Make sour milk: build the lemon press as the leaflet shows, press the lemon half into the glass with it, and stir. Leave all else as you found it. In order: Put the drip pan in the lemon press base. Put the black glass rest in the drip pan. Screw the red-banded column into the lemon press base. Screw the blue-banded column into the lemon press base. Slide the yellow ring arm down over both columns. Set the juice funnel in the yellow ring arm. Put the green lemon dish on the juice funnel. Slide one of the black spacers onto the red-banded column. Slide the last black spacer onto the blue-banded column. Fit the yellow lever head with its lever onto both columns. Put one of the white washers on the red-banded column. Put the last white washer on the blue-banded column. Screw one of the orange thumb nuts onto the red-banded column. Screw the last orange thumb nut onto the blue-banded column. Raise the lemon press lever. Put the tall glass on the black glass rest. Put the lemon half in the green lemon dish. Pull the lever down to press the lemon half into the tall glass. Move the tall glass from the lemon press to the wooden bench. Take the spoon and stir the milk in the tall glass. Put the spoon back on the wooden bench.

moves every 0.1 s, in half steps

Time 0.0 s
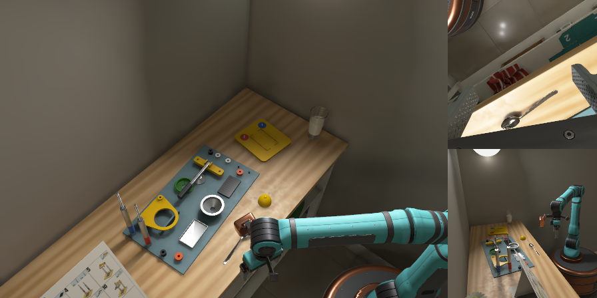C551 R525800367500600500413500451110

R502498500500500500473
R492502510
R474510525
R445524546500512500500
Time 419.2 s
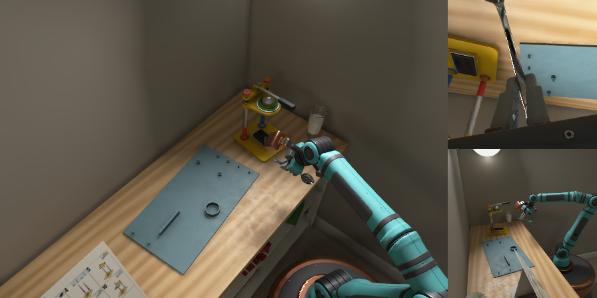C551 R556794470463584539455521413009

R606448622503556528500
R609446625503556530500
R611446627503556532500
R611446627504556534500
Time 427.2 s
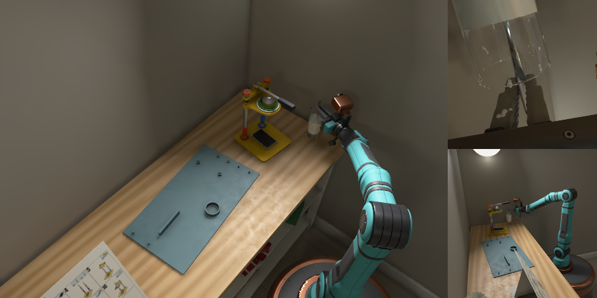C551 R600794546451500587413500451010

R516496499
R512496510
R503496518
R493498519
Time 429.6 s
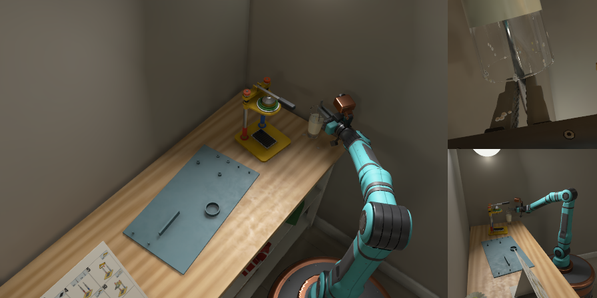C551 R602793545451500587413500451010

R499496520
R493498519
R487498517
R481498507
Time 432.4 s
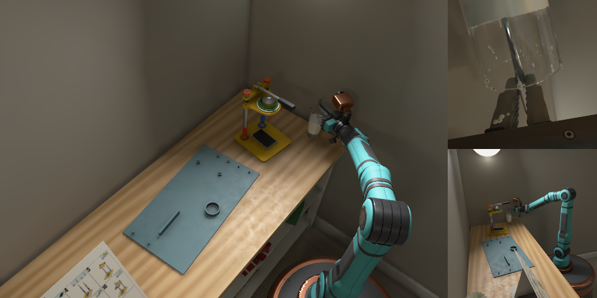C551 R600793549451500587413500451010

R483496497
R487496486
R496496476
R505498473
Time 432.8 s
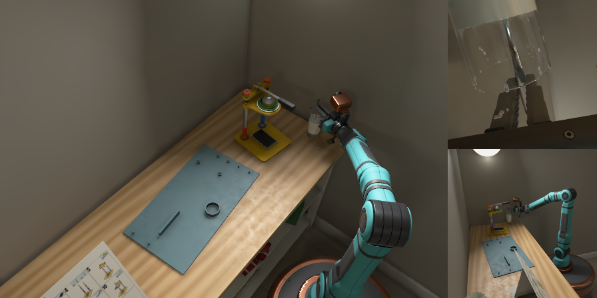C551 R599793547451500587413500451010

R515498479
R518498487
R518496499
R512496510
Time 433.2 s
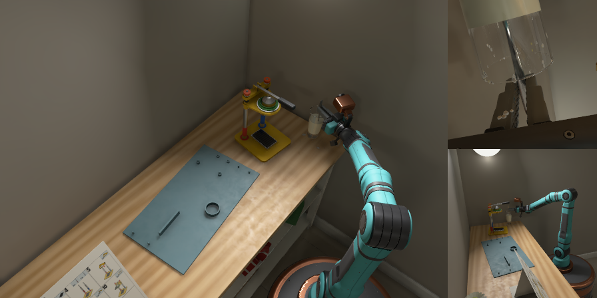C551 R602793545451500587413500451010

R503496518
R494498521
R485498517
R479496508
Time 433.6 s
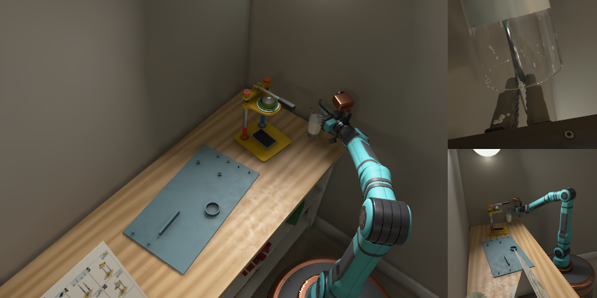C551 R601794549451500587413500451010

R481496495
R487496484
R499498480
R507498483
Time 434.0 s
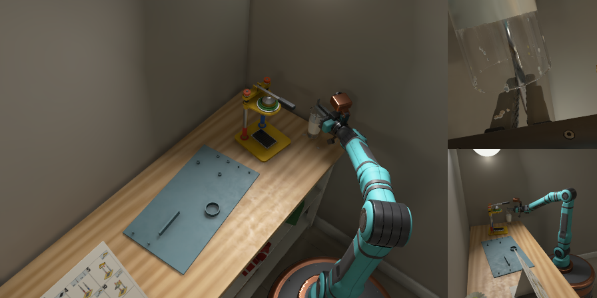C551 R599793547451500587413500451010

R510498490
R510498498
R504496501
R502496502
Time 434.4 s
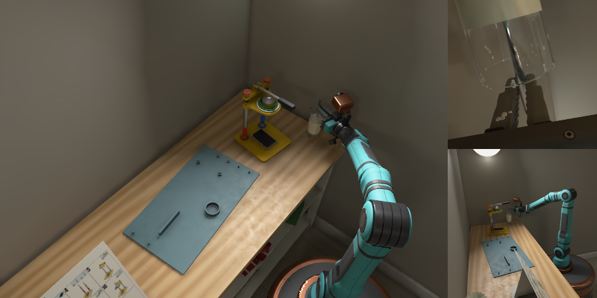C551 R600793547451500587413500451010

hold
hold
R500472498
R500446498
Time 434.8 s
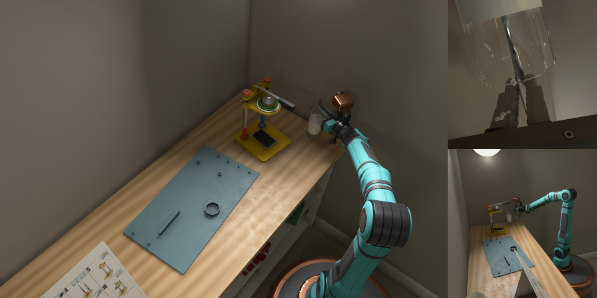C551 R600792547451500587413500451010

R499418496
R499406496
R499400496
R500398498
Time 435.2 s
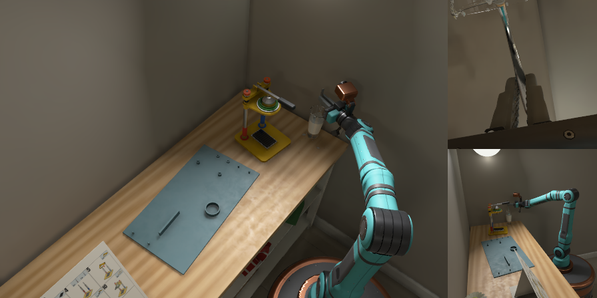C551 R600777547451500587413500451010

R500396498
R499398494
R493410485499500496500
R486430468496500490500
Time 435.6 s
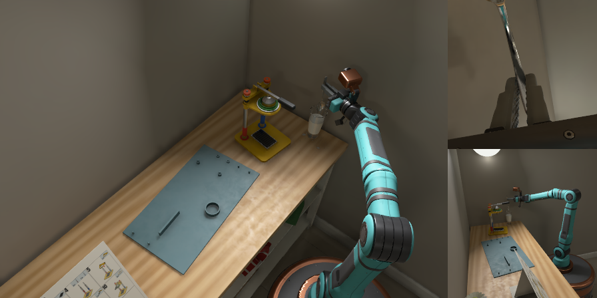C551 R600761546451501587413501451010

R468464432491498469500
R452498397487494449500
R437526369482490434500
R430544356480484432500
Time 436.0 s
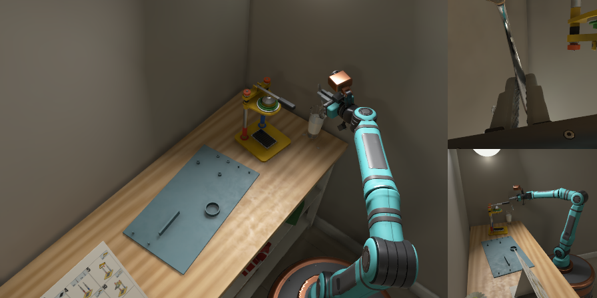C551 R592761530451521585418521447010

R426556353480480434500
R424560353481474436500
R420564354482470440500
R418564354482468442500
